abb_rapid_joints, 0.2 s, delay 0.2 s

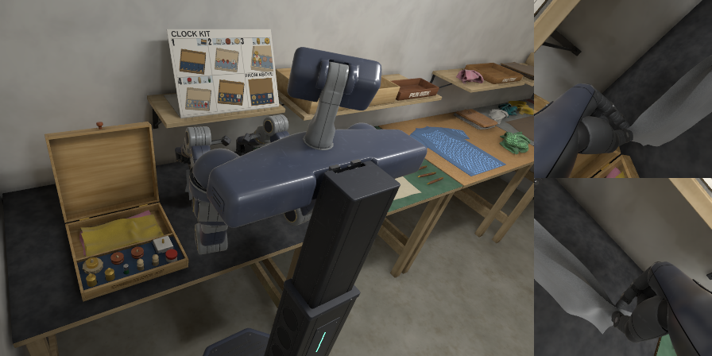R joints -13 29 6 105 1 -97 -6, 519 -126 197, 0 1 -100, 98 22 0, 0, tips 16 38 123, 17 55 124, 7 45 63, -10 43 56, -22 42 51. L joints -24 31 10 102 -8 -95 2, 522 83 198, 1 0 -100, -99 15 -1, 0, tips 15 -44 125, 16 -58 126, 7 -45 63, -10 -42 56, -22 -42 51. Torso joints 615. Base. Camera -476 520 996, 64 -50 -59, -52 -84 15
T_ROB_R: MoveAbsJ [-12.5,29.3,6.4,104.6,1.3,-96.8,-6.0], vmax, fine, tool0;
T_ROB_R: g_MoveTo 0.0;
T_ROB_R: Set_thumb [15.8,38.3,122.8];
T_ROB_R: Set_index [16.5,54.8,123.8];
T_ROB_R: Set_middle [6.5,44.7,62.8];
T_ROB_R: Set_ring [-9.8,42.5,56.2];
T_ROB_R: Set_little [-21.9,41.7,51.3];
T_ROB_L: MoveAbsJ [-24.0,30.9,10.1,102.3,-8.3,-95.2,1.7], vmax, fine, tool0;
T_ROB_L: g_MoveTo 0.0;
T_ROB_L: Set_thumb [14.8,-44.2,124.7];
T_ROB_L: Set_index [15.7,-57.9,126.1];
T_ROB_L: Set_middle [6.6,-45.4,62.7];
T_ROB_L: Set_ring [-9.8,-42.4,55.9];
T_ROB_L: Set_little [-21.8,-41.6,50.7];
Set_torso [615.0];
Set_base [0.0,0.0,0.0];

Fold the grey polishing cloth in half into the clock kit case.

T_ROB_R: MoveAbsJ [-18.7,30.7,2.8,101.9,-2.1,-94.8,1.0], vmax, fine, tool0;
T_ROB_R: Set_thumb [16.5,44.3,120.8];
T_ROB_R: Set_index [17.3,49.2,121.9];
T_ROB_R: Set_middle [6.5,44.6,63.3];
T_ROB_R: Set_ring [-9.9,42.7,55.9];
T_ROB_R: Set_little [-21.6,41.7,51.3];
T_ROB_L: MoveAbsJ [-17.4,29.0,13.3,105.4,-3.8,-95.5,-6.2], vmax, fine, tool0;
T_ROB_L: Set_thumb [16.2,-56.3,120.8];
T_ROB_L: Set_index [17.6,-45.3,121.9];
T_ROB_L: Set_middle [6.6,-45.1,63.1];
T_ROB_L: Set_ring [-10.1,-42.2,55.9];
T_ROB_L: Set_little [-21.4,-41.6,50.6];
